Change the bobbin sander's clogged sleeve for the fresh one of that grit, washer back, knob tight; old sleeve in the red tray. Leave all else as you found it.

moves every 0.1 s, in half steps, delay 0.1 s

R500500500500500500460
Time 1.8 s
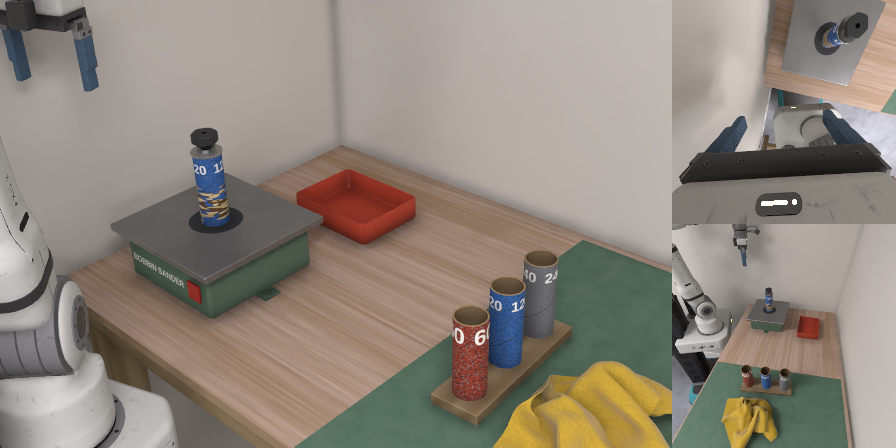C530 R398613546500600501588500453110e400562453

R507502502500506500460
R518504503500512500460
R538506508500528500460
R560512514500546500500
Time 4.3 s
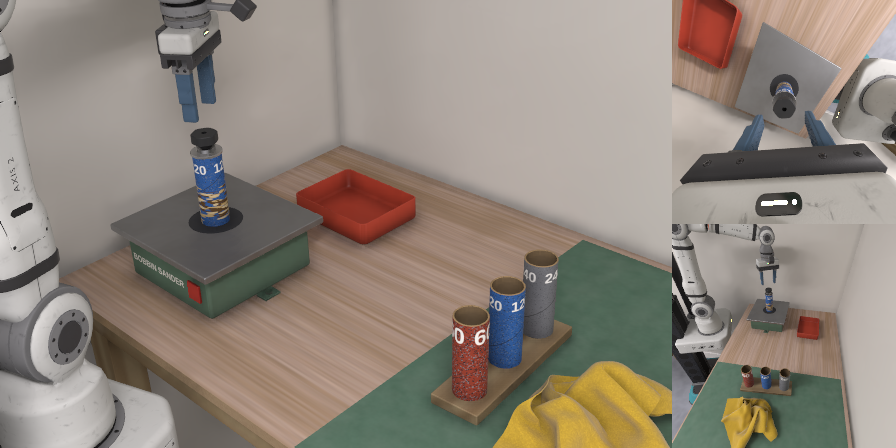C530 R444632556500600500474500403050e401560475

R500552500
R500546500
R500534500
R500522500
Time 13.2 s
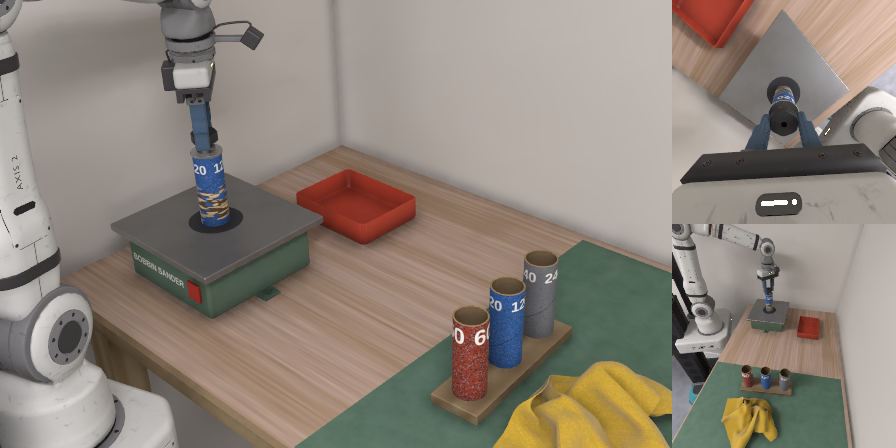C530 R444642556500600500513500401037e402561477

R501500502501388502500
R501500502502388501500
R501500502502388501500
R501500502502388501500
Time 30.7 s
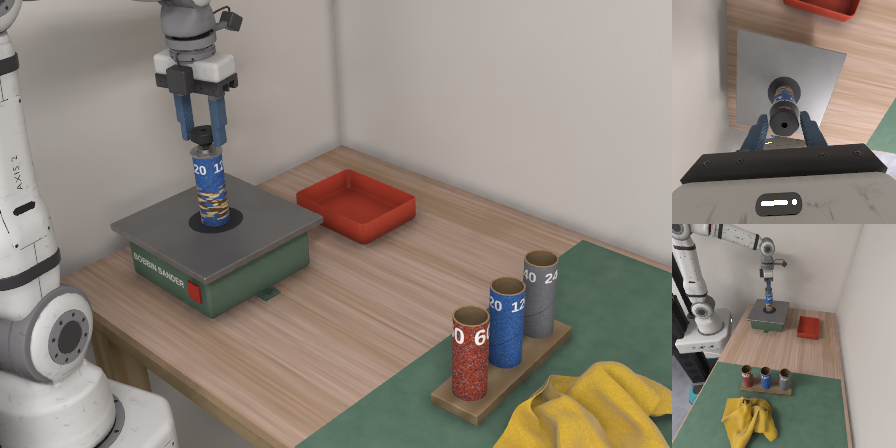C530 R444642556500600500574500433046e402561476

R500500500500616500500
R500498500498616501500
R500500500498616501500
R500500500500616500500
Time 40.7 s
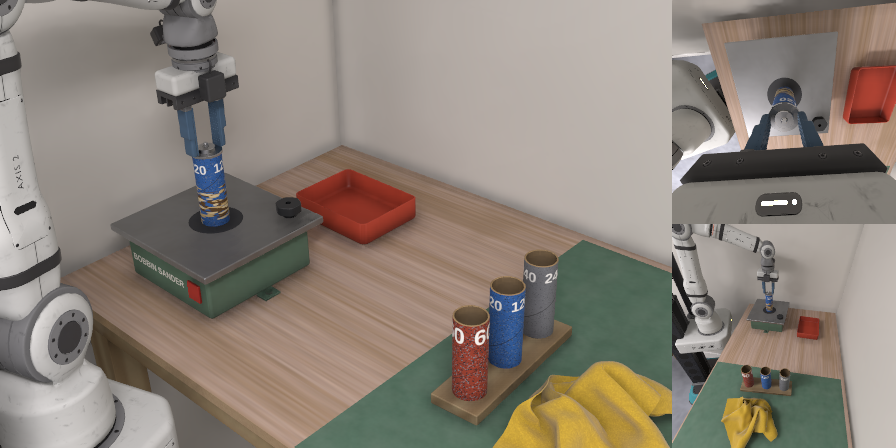C530 R444645556500600500572500570034e402561477

R500500500
hold
hold
R500490500
R500478500
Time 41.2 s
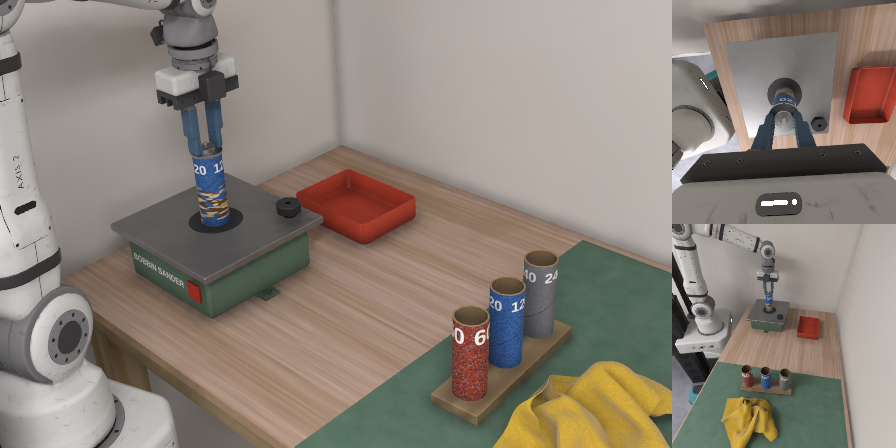C530 R444645556499600500572500570027e403561477

R500464500
R502458499
R510470491
R523486477
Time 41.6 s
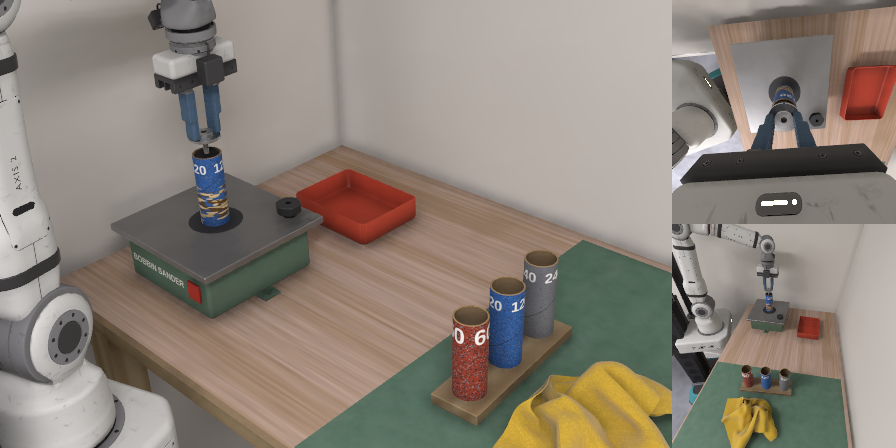C530 R445638556500600500572500570027e402560476

R542498457
R556504442
R560526439
R553552445
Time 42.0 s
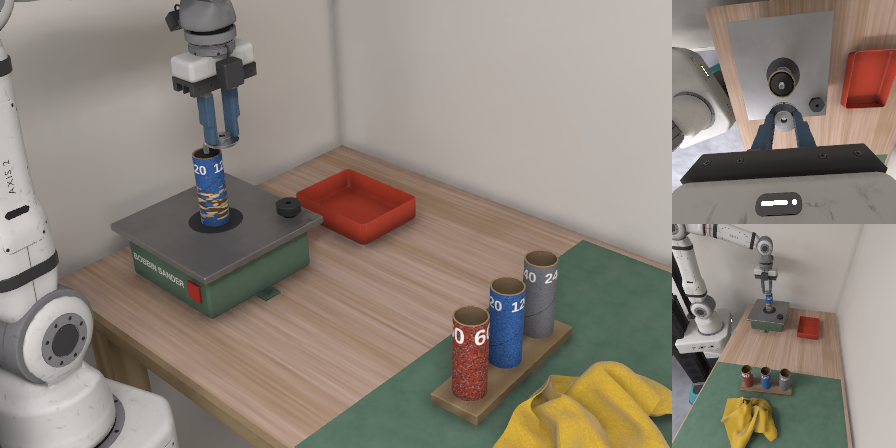C530 R453638547499600501572500570027e401560473

R534582465
R516598483
R505606495
R501602498
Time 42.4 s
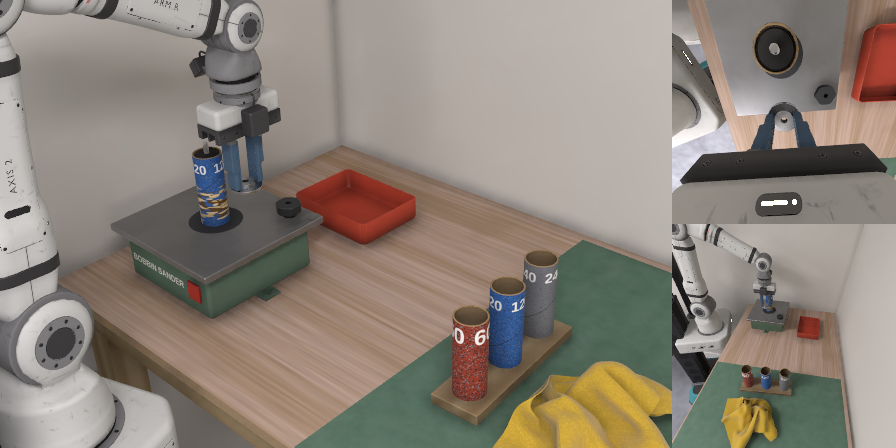C530 R460655541499600500572500570027e403561475

R499586498
R498566501
R498542501
R500522500
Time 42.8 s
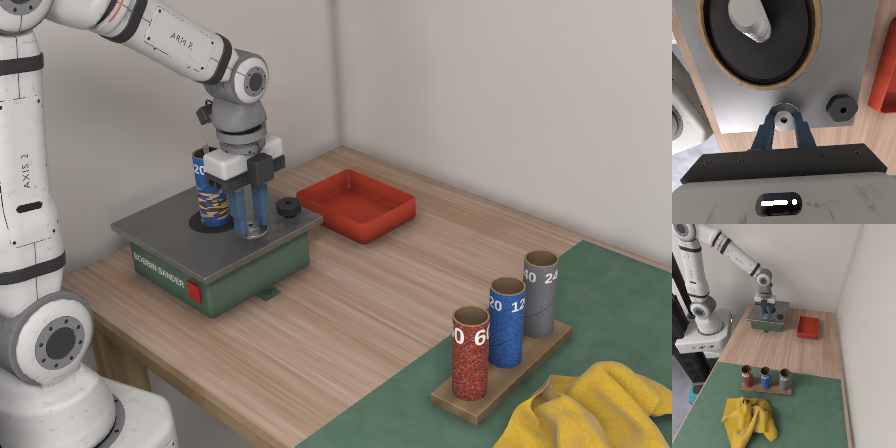C530 R460672541500600500572500570027e409561482

R500508500
R500502500500500500517
hold
hold
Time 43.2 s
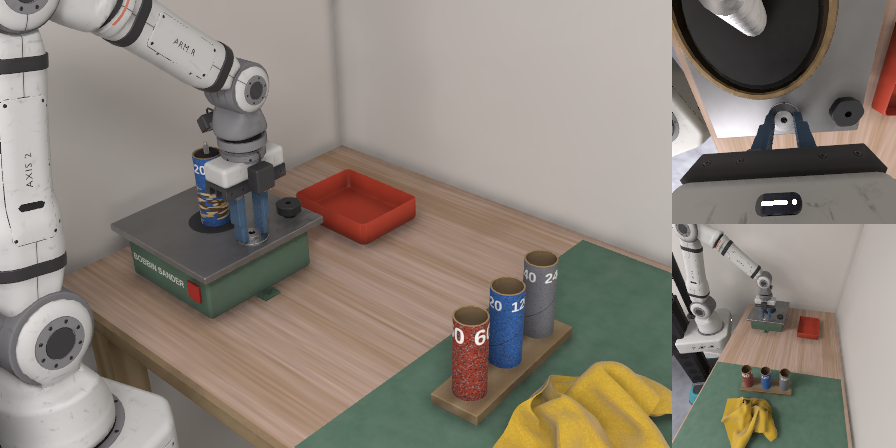C530 R460674541500600500572500570034e410562483

hold
hold
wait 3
R500484500500500500508
R500466500
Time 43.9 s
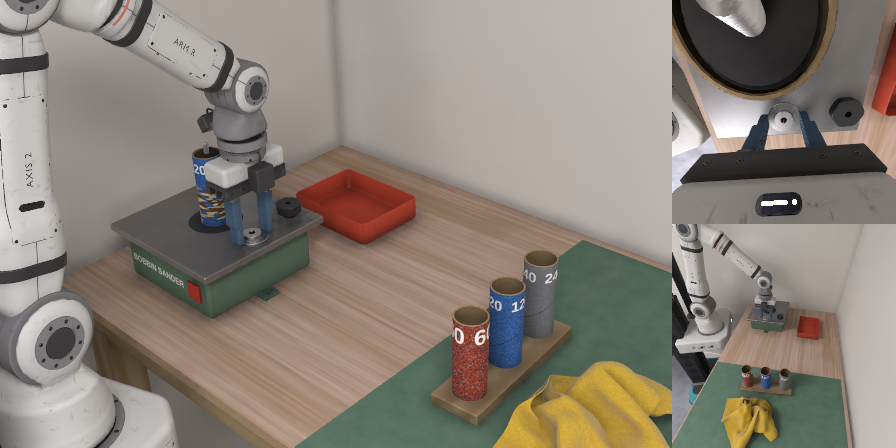C530 R460674541500600500572500570044e410562483

R500436500
R500414500
R500398500
R498394501
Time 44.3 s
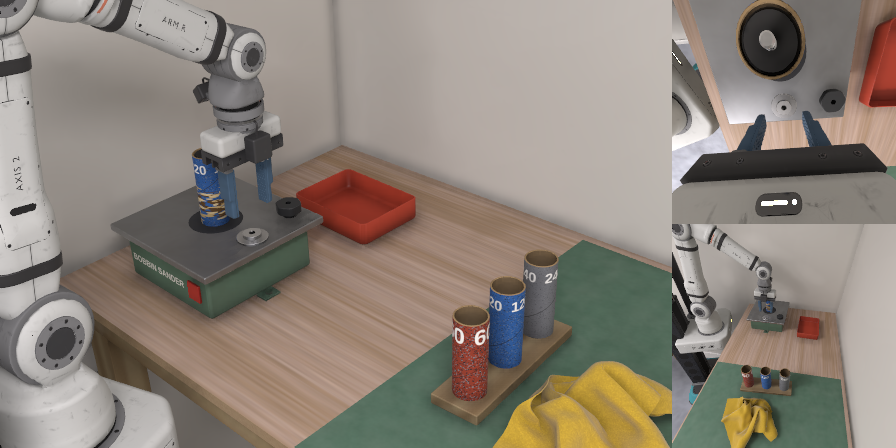C530 R460660541500600500572500570052e406561478

R489396513
R475406528
R452434549
R439464563
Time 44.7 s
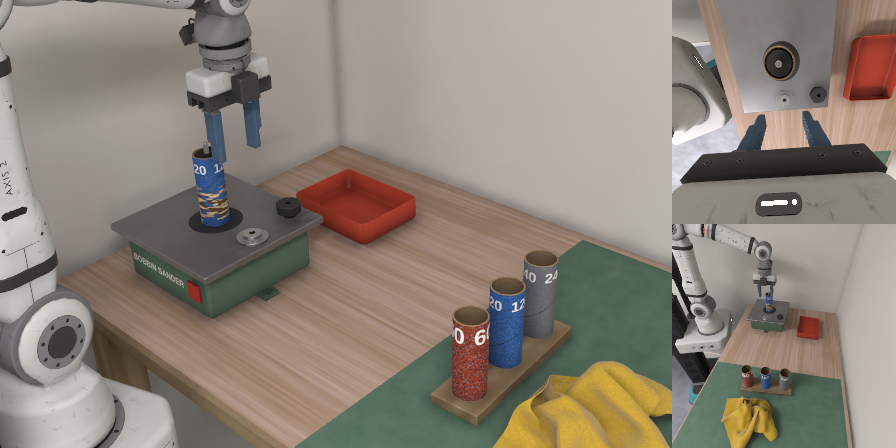C530 R456639544500600500572500570052e401560473

R439496563
R450518552500500500500
R471542529
R487558512
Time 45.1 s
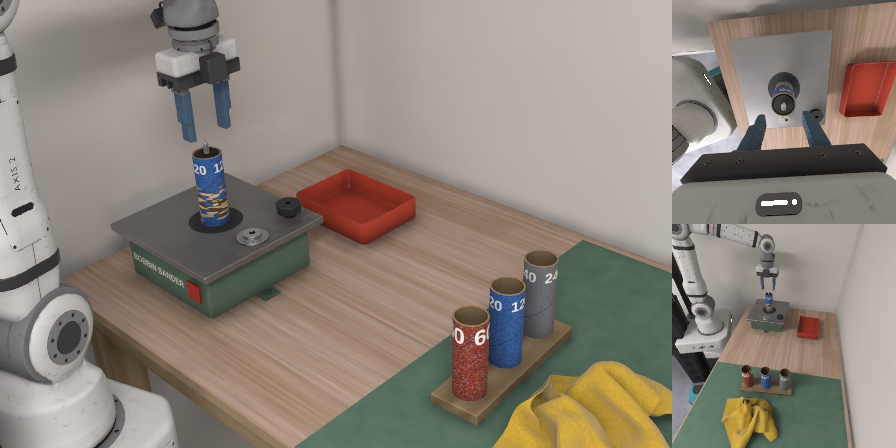C530 R445639556500600500572500570052e402560475

R499566502
R500560500
R500546500
R499528498
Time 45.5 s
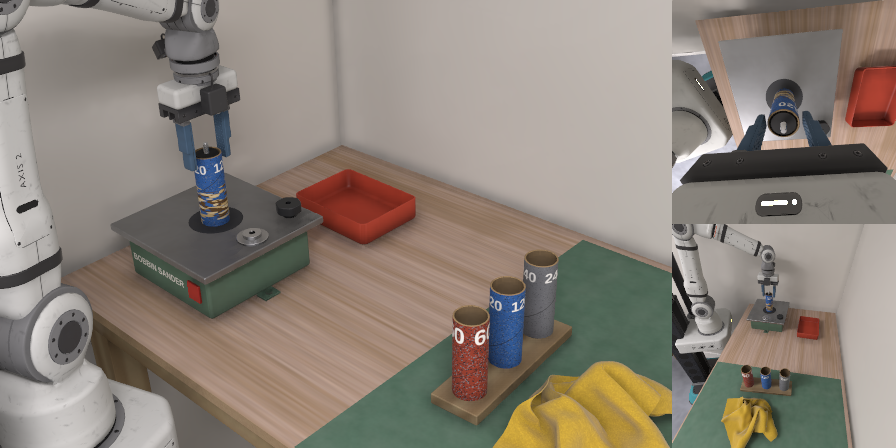C530 R444652556500600500572500570052e404561480

R499512498
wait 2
R500500500500500500497
R500500500500500500496
hold
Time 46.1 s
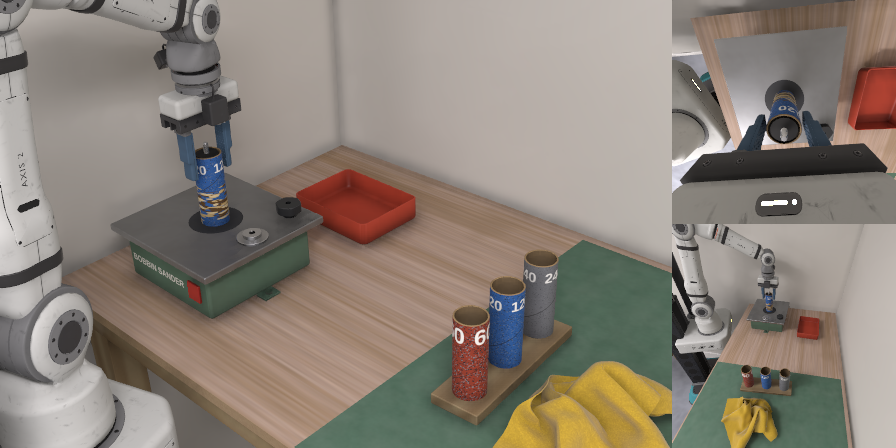C530 R444654556500600500572500570052e404561480

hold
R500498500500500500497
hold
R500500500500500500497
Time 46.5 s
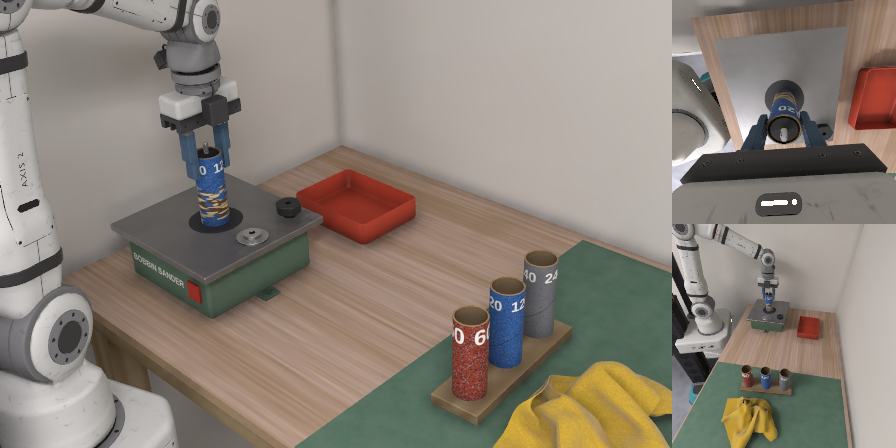C530 R444654556500600500572500570045e404561480

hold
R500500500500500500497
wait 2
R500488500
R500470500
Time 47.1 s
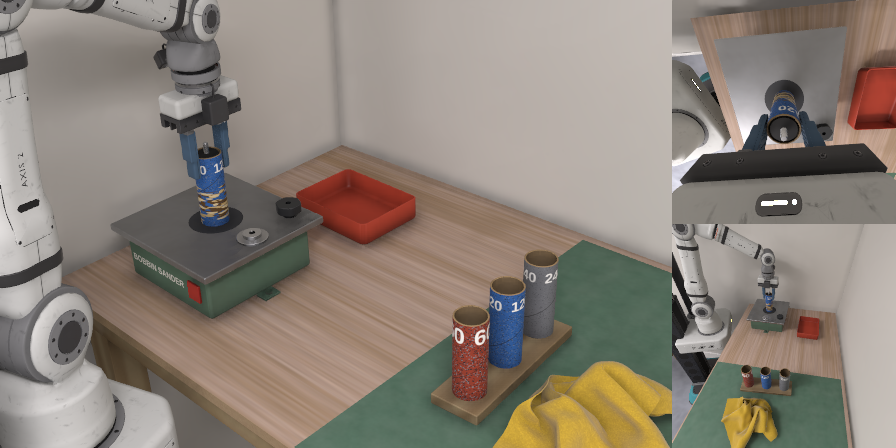C530 R444654556500600500572500570043e404561480

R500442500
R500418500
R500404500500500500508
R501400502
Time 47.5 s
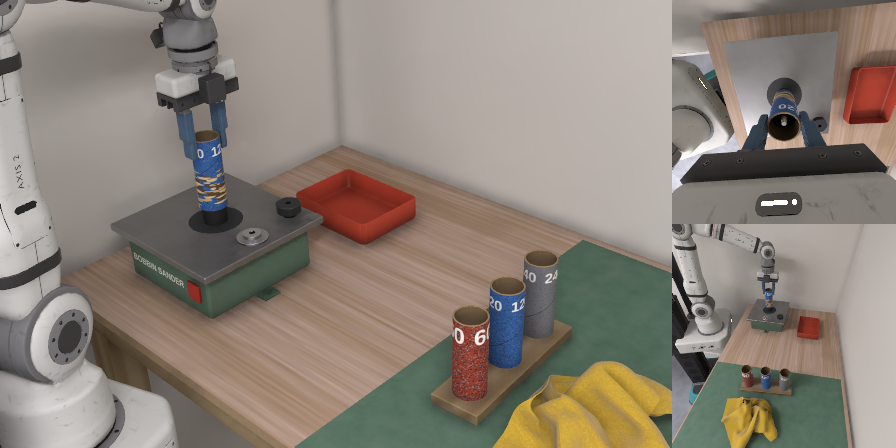C530 R444644556500600500572500570043e402561477

R501400502
R503402503
R513418511500506500500
R531440522500514500500
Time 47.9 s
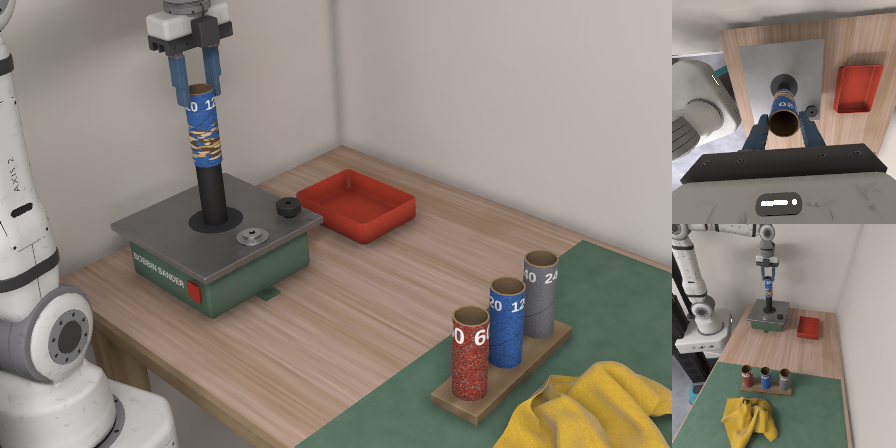C530 R444623556500600500572500570043e401560474

R560468541498526501500
R581488556498536501500
R592500565500542500500
R593504565500542500500
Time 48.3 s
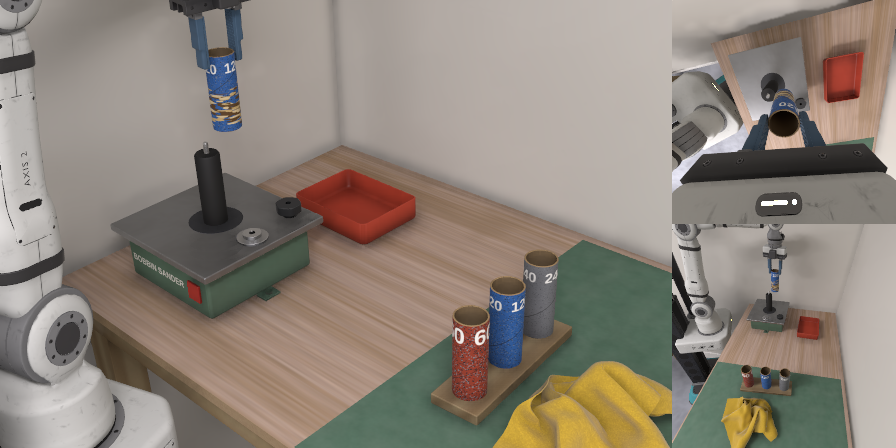C530 R457614565499600499584501554043e410563489

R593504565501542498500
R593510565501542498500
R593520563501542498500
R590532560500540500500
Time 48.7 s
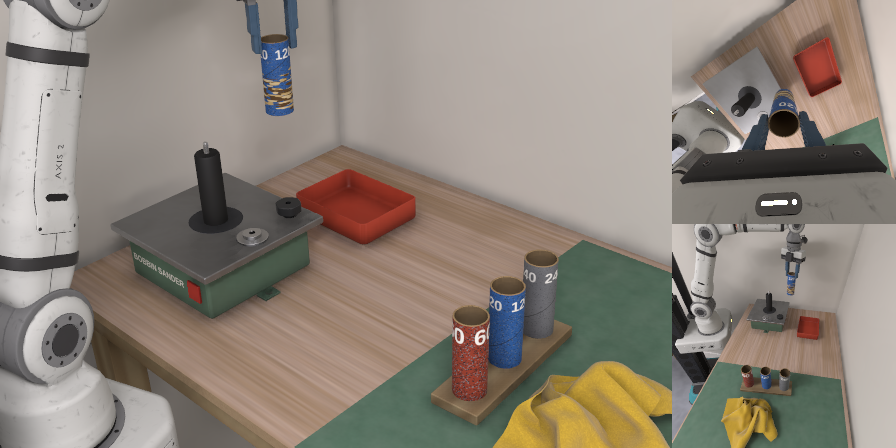C530 R474615577500600500595500530043e421567502

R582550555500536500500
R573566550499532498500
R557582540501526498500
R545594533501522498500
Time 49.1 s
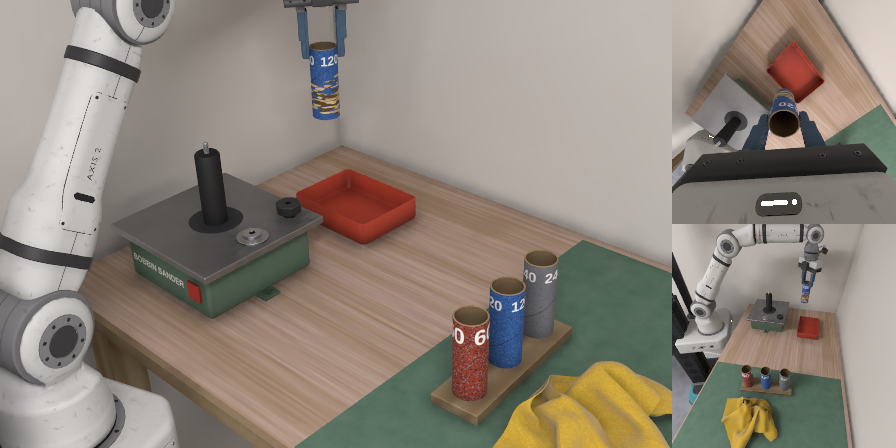C530 R491625588500600499600501505043e434578516

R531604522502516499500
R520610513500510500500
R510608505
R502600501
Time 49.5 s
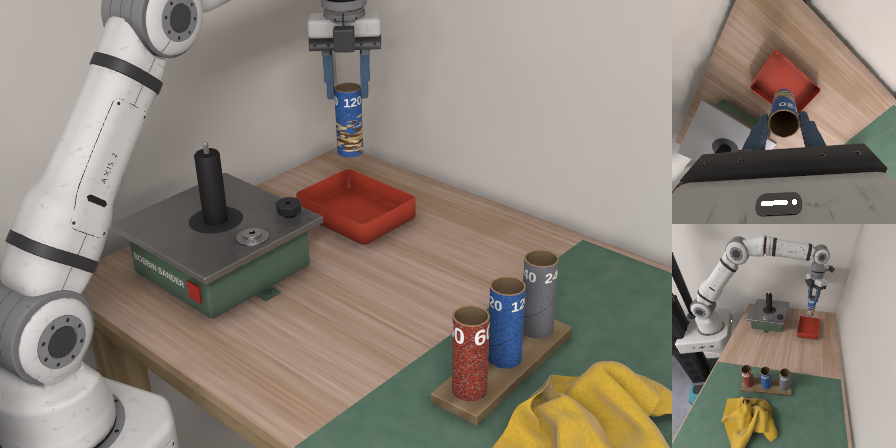C530 R498646594500600500600500492043e440584521

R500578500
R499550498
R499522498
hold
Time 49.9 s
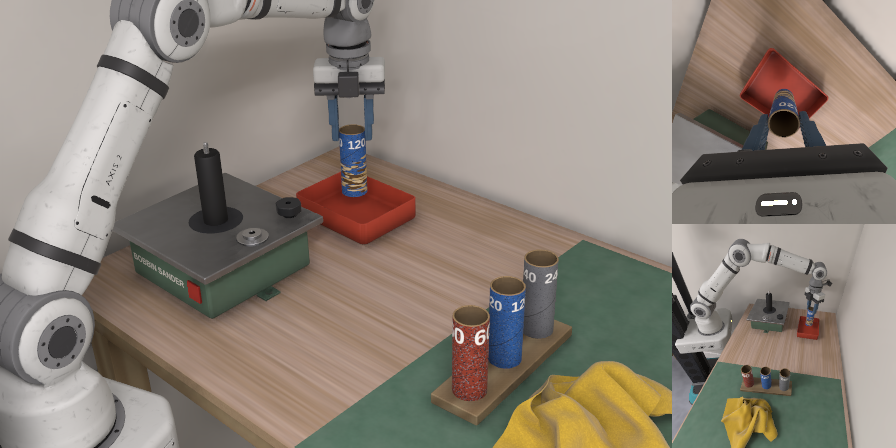C530 R499663594500600500600500492043e441586523

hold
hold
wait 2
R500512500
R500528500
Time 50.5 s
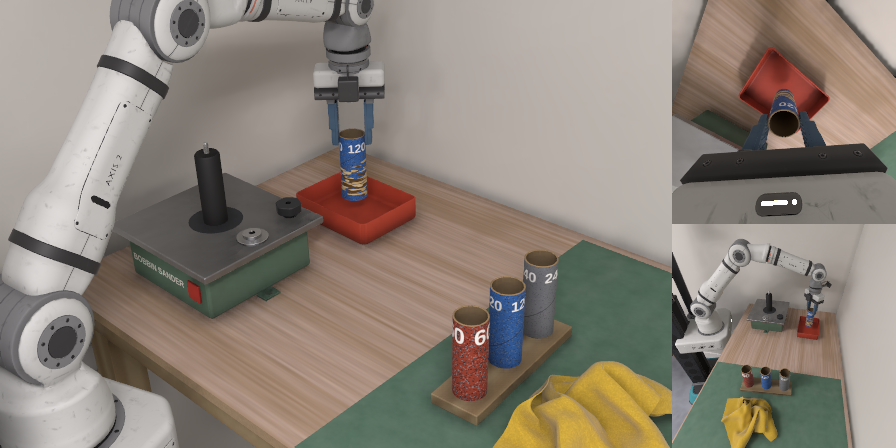C530 R499663594500600500600500492043e441586523

R500538500
R498538501
R500528500
R500520500
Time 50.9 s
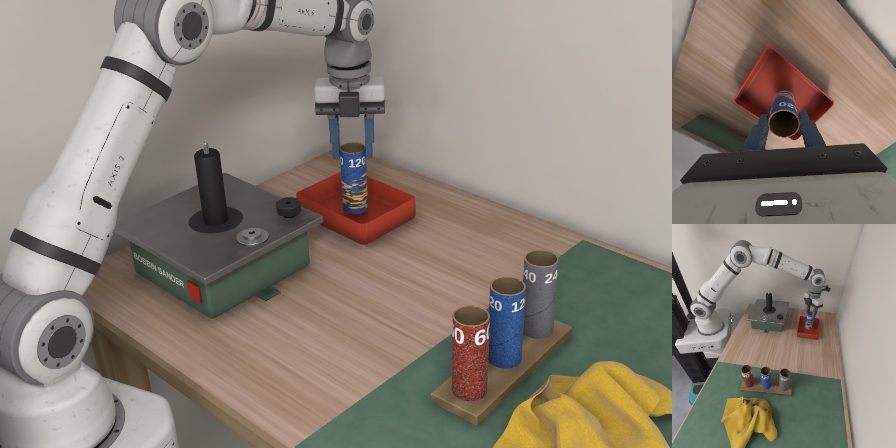C530 R498670594500600500600500492043e442587524

hold
R499502498500500500519
hold
hold
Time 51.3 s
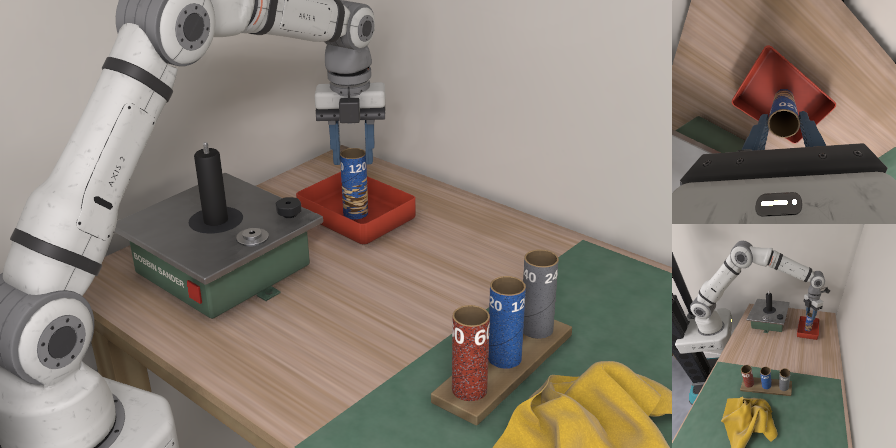C530 R499672594500600500600500492043e442587525

R500500500
hold
hold
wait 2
R500482500
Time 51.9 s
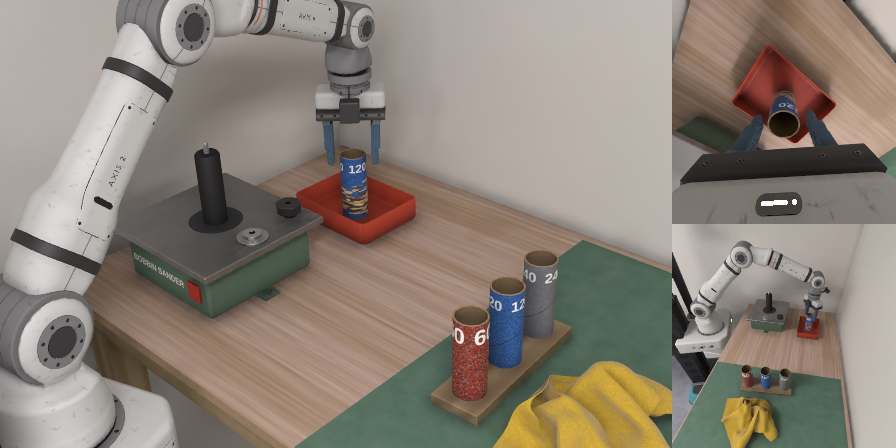C530 R499672594500600500600500492062e442587525

R499462498500502500500
R504440486502508499500
R512434470500520500500
R526448438500540500500
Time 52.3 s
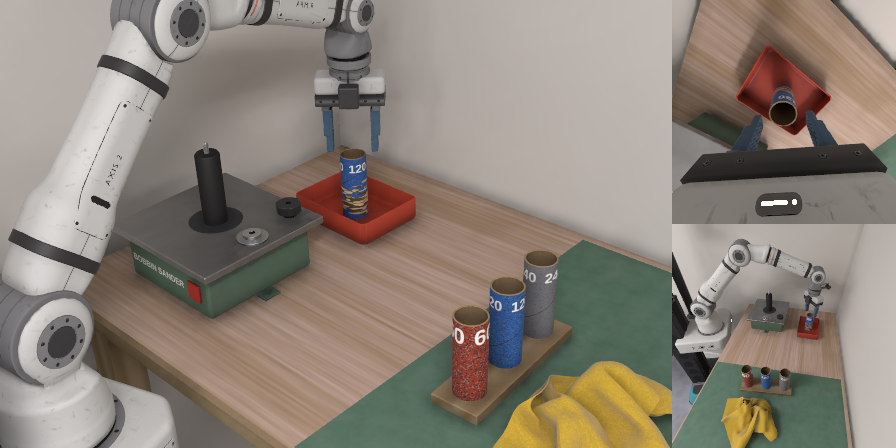C530 R499664592500600500599500488062e441586523

R537474410500556500500
R543490394500566500500
R543492390500570500500
R543494390498572501500
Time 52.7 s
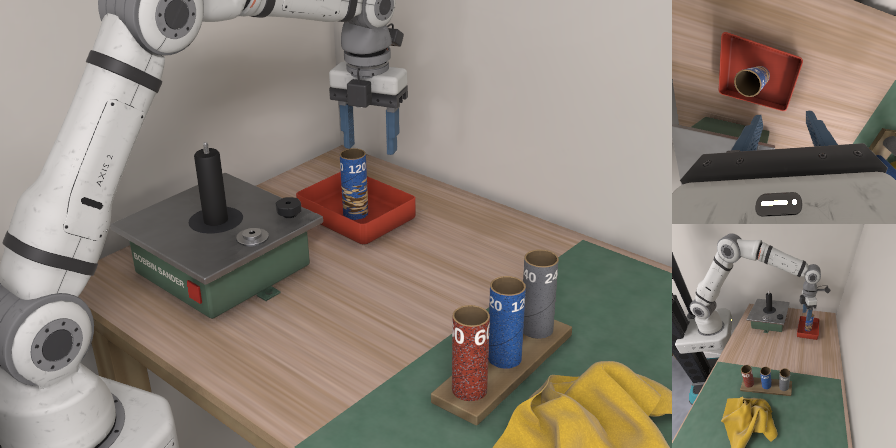C530 R507658574500600501587500451062e441579513

R545494389498572501500
R545494389498572501500
R543494390498570499500
R543494388498570499500
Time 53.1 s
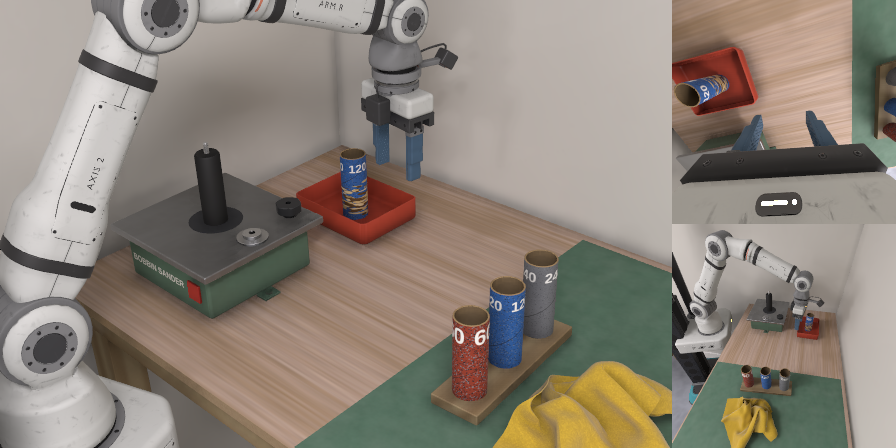C530 R516657552500600500551501414062e442575502

R545492389500570500500
R545494389500570500500
R545494389498572501500
R546494391498572499500
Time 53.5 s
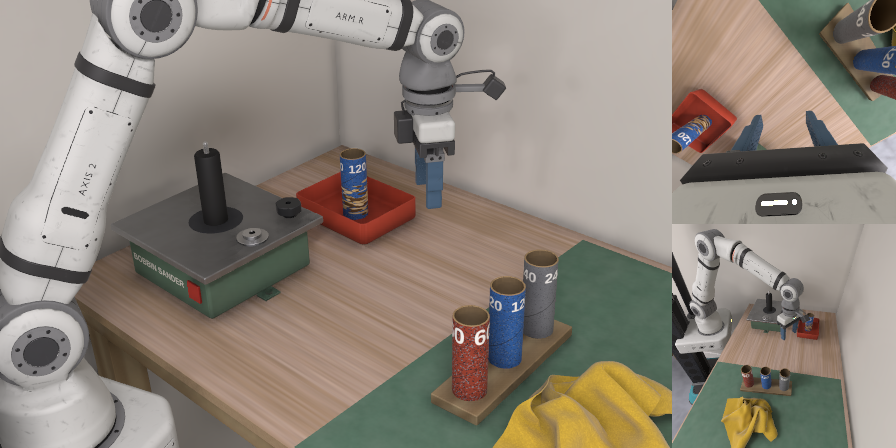C530 R525656529500600501504501400062e443573492

R546494391498570499500
R545494389500568500500
R543494390500566500500
R544498392500554500500
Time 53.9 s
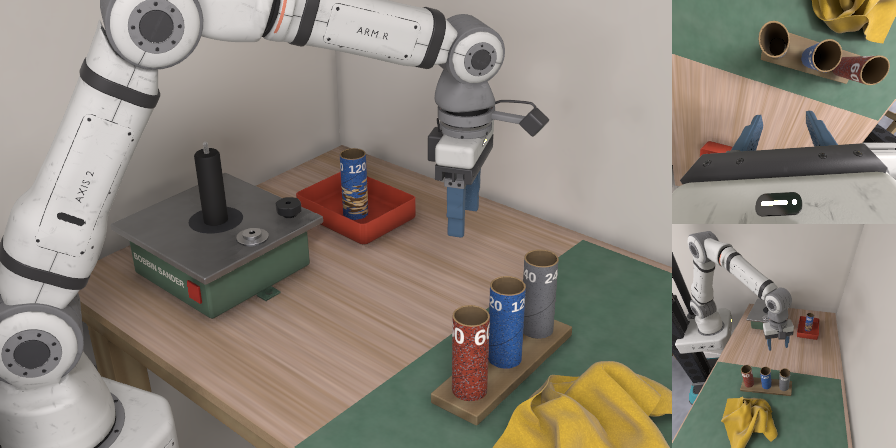C530 R534655506500600501456501410062e446573485

R542502399498536499500
R533504420498518501500
R520502446
R509502474500502500500
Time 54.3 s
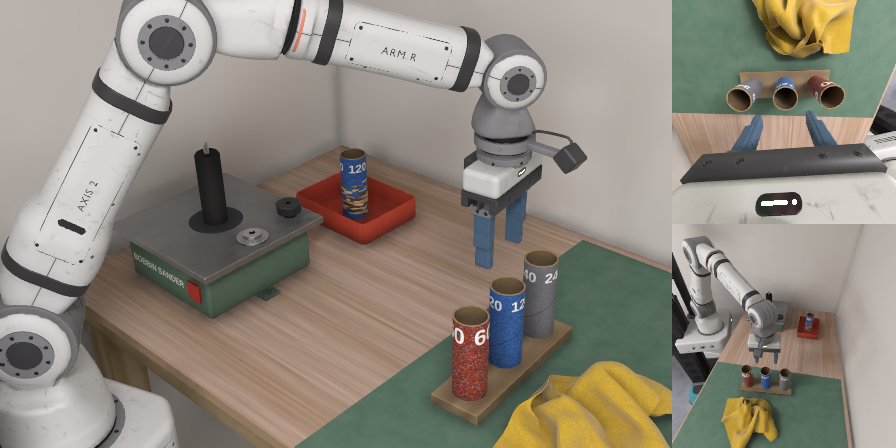C530 R542655488500600500436500423062e451575478

hold
hold
hold
hold
hold
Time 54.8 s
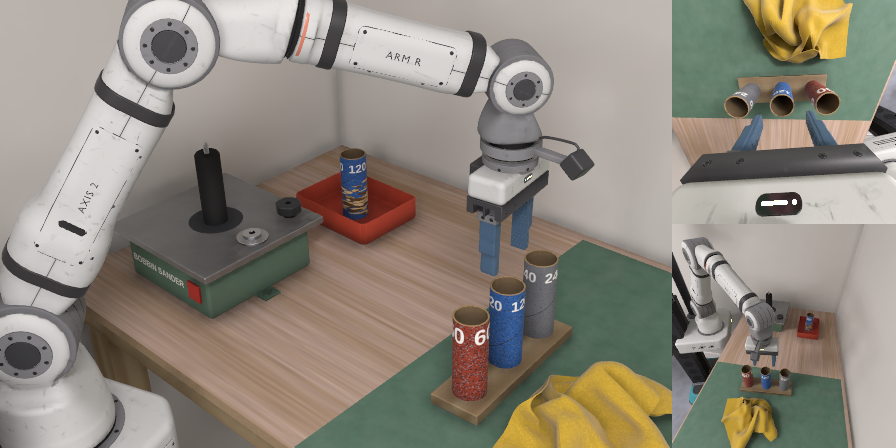C530 R542655486500600500436500423062e452576477

hold
R502512499500500500497
R504526501500500500496
R506544500
R506556500500500500497
R504560499
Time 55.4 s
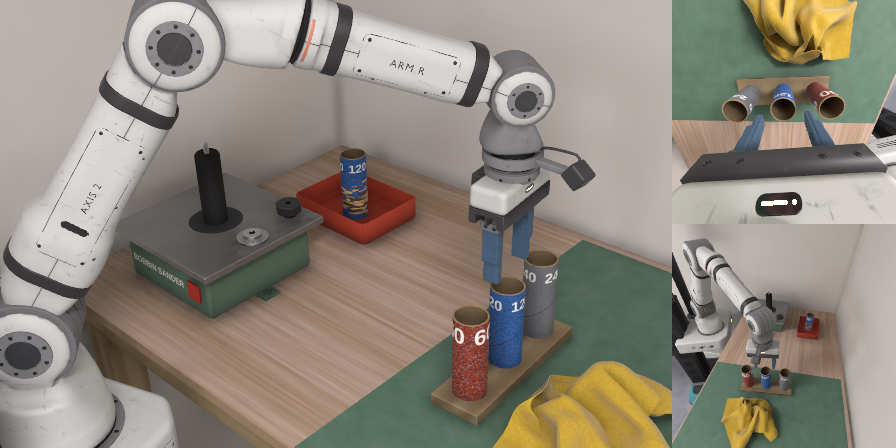C530 R543660486500600500436500423058e454577477

R501556498499500498497
R499542498
R500526500
R500512500
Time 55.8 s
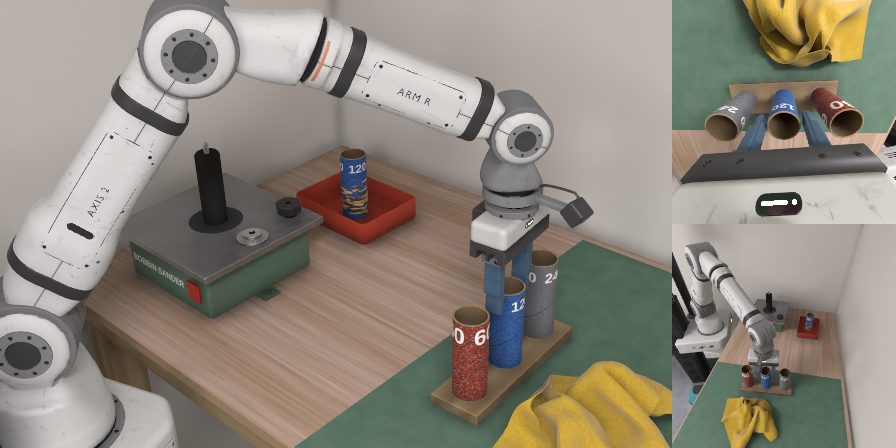C530 R544671485500600500436500423052e457579477

hold
hold
R500498500500500500497
R500498500500500500496
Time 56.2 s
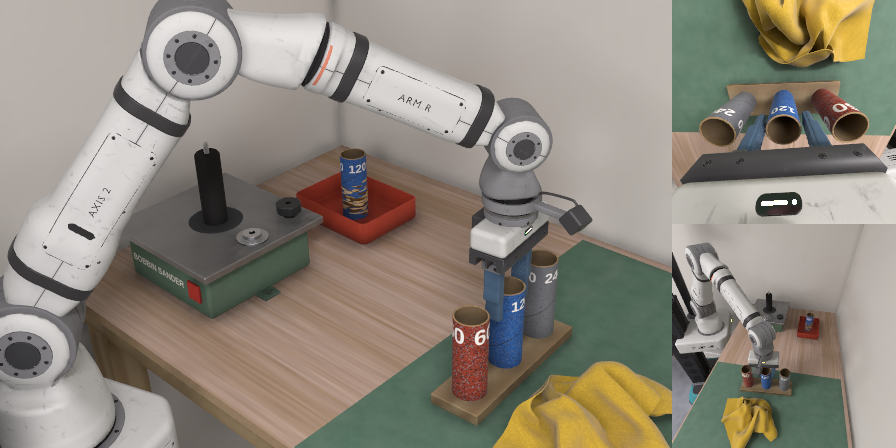C530 R544673485500600500436500423052e458579477

hold
R500500500500500500497
hold
R500500500500500500497
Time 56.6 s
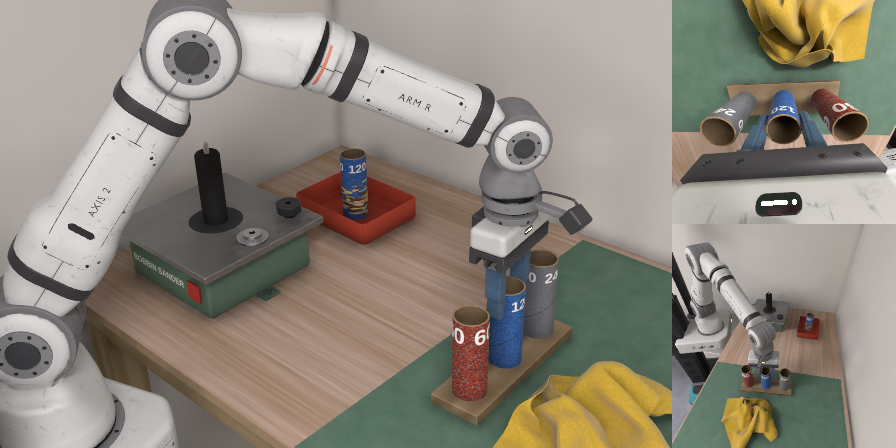C530 R544673485500600500436500423045e458579477

hold
hold
R500500500500500500497
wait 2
R500486500
R500466500
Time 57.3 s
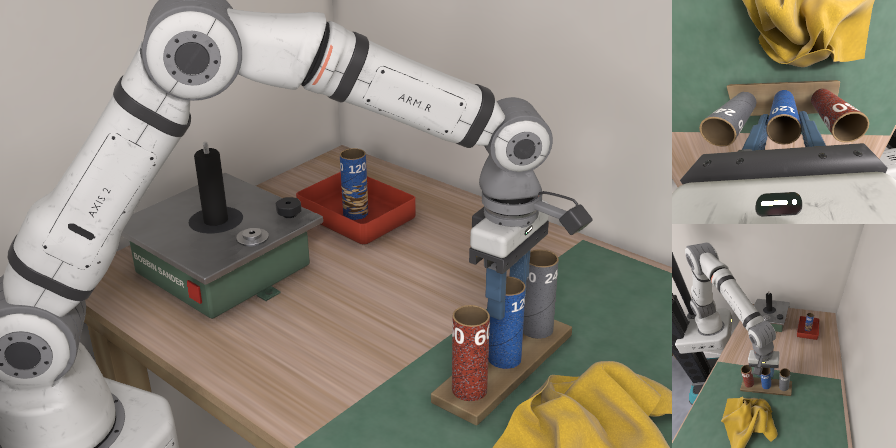C530 R544673486500600500436500423042e458579477

R500434500
R500408500
R501390502
R497384503501498502500
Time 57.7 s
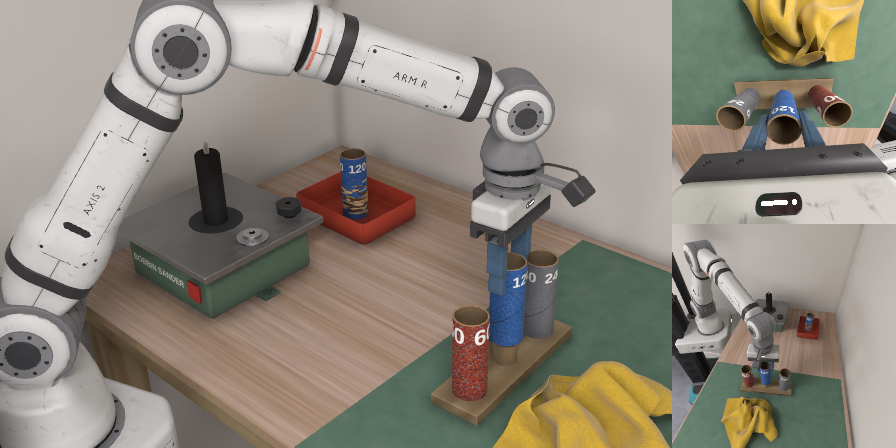C530 R544661486501600500436500423042e454577477

R484388511501490502500
R467398524500480500500
R441422542500468500500
R420446556500456500500
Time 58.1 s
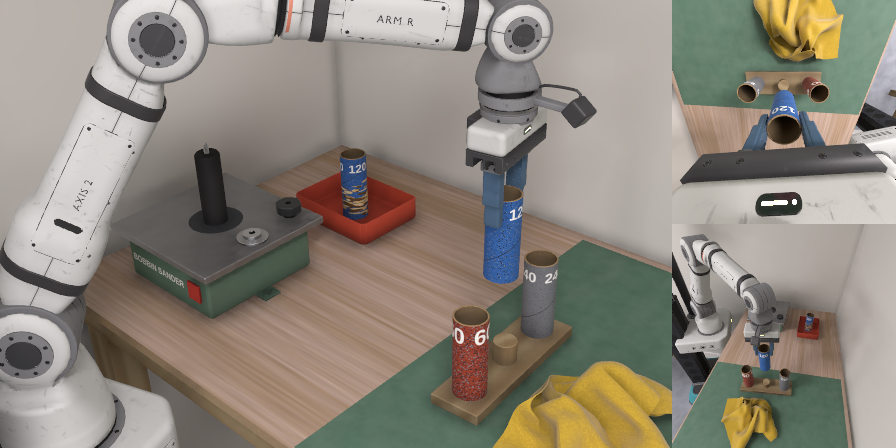C530 R541638488500600500441500419042e448573477

R410464563500448500500
R407470566500446500500
R407474568501448502500
R407476568501448502500
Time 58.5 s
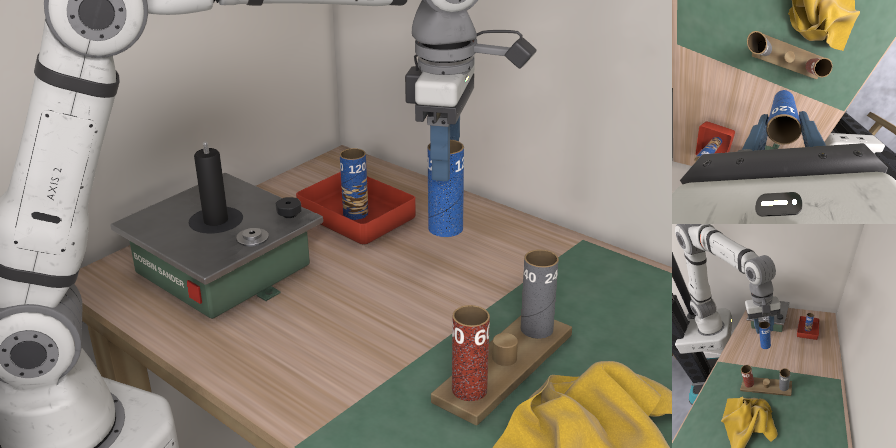C530 R523629500501600500472500404042e432566479

R405474567501446502500
R405474567500446500500
R407474566501446502500
R407474566501448502500
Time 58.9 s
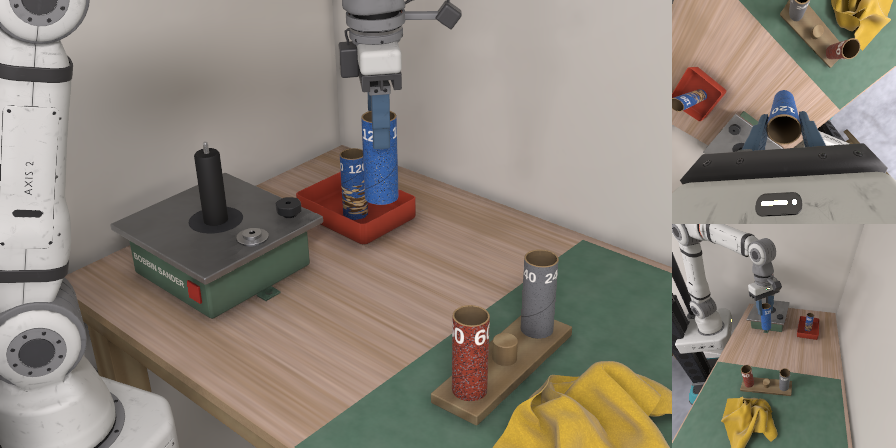C530 R502623516501600500513499401042e415562478

R407472566501446502500
R405472567501446502500
R405474569501446502500
R407476568501448502500
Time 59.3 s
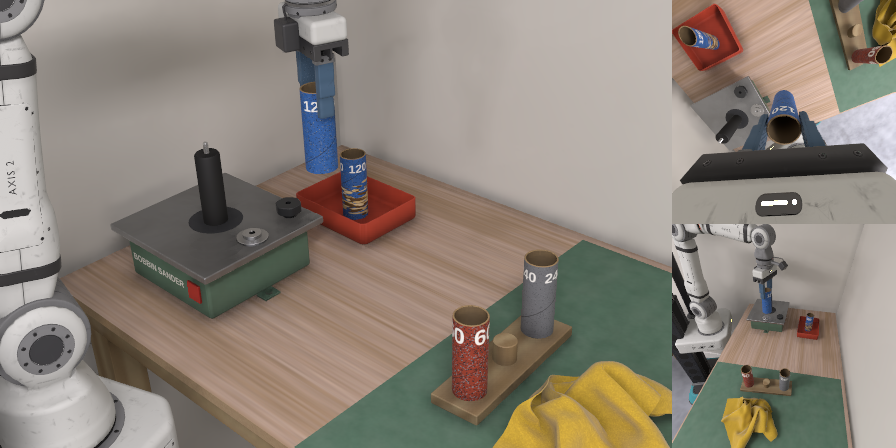C530 R485619527500600499545499411042e407561476

R407478568502452501500
R405480569502460501500
R405486569501470502500
R405494569500478500500
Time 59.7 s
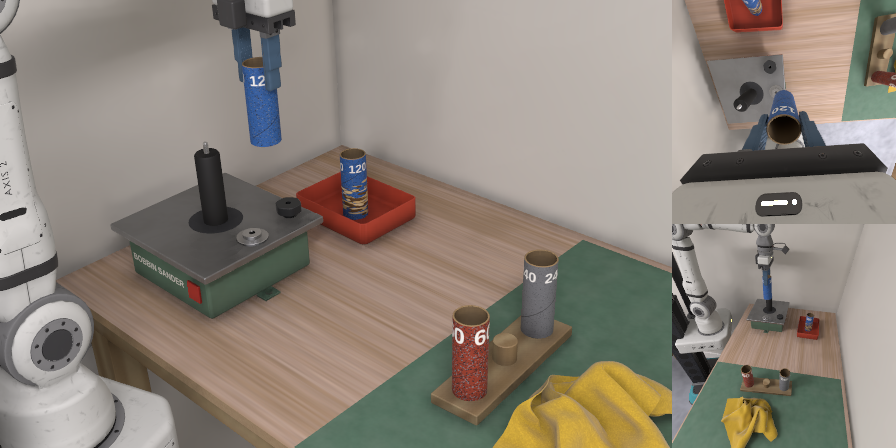C530 R466614541500600500572500431042e402560474

R410504565
R421512558501496502500
R449524540
R475530522
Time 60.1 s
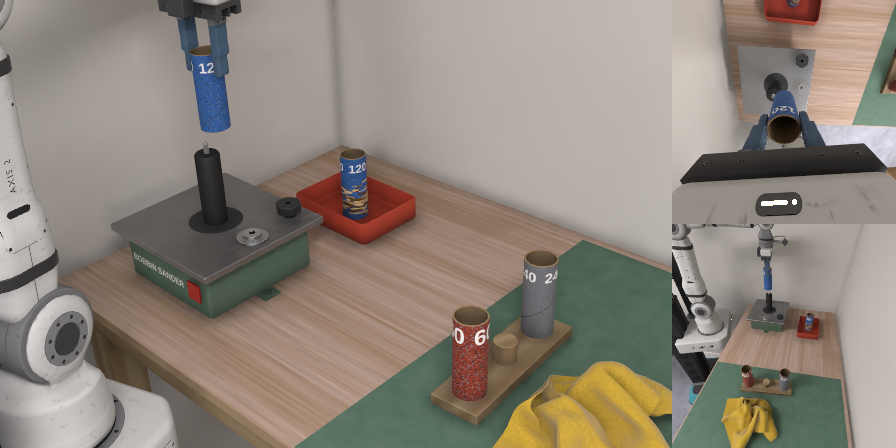C530 R447614554501600499579499439042e401560474

R491522507
hold
hold
R502500499
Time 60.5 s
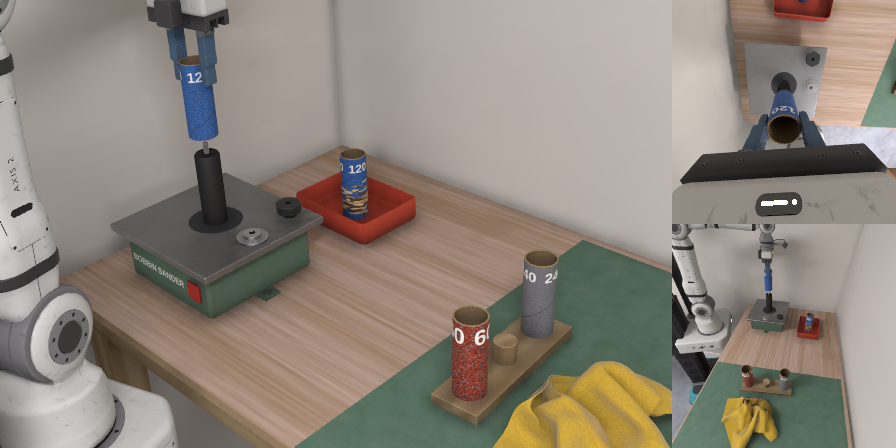C530 R444619556500600499579500438042e401560474

hold
hold
hold
R500510500
R500520500
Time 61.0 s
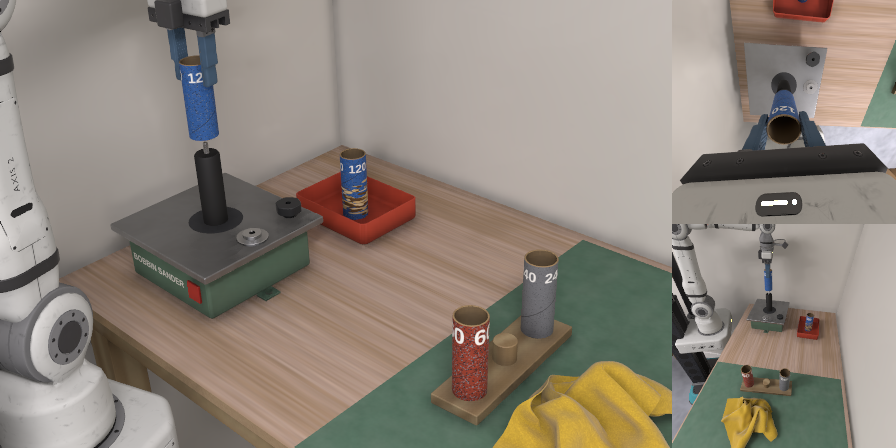C530 R444619556500600500579500438042e401560474

R500530500
R501530502
R500526500
R500518500
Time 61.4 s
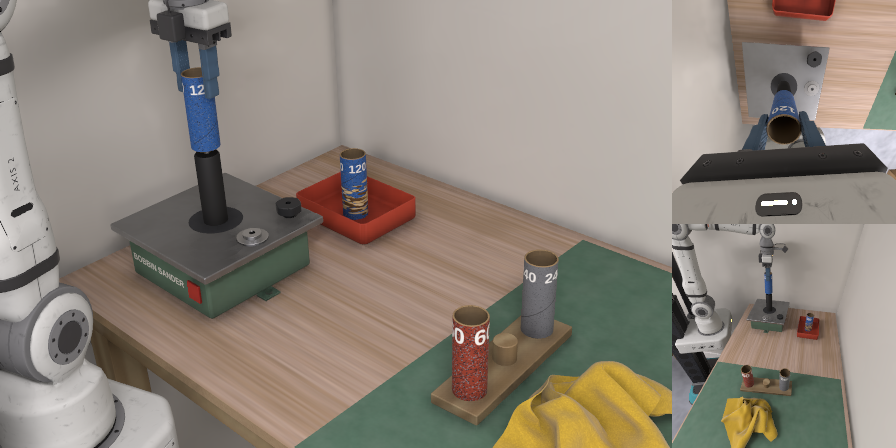C530 R444624556500600500579500438042e401560475

R500512500
R500510500
hold
hold
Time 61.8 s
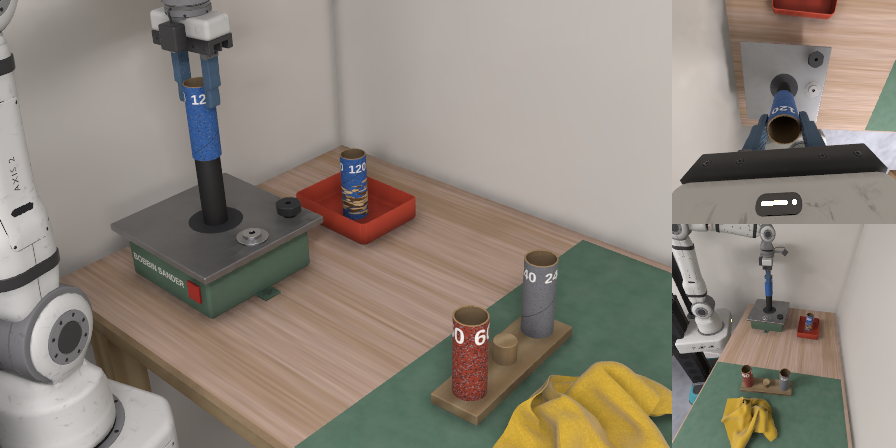C530 R444627557500600500579500438042e401560475

R500500500
hold
R500502500
R500514500
R500530500
